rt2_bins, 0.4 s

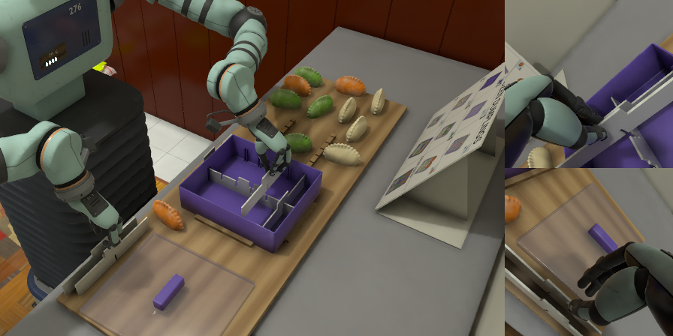R 382 -235 108, -26 0 -97, 97 0 -26, 15, tips 13 26 104, 18 53 105, 3 53 106. L 559 72 119, 2 0 -100, -100 -9 -2, 0, tips 13 -31 105, 18 -42 106, 4 -44 105. Base. Camera 928 -603 842, -38 62 -68, 85 53 1

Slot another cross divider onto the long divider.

0 128 128 128 128 128 128 208 128 128 128 128 128 128 128 128 128 128 128 117 128 128 128 255 128 128 128 128 128 128 128 128 128 128 128 128
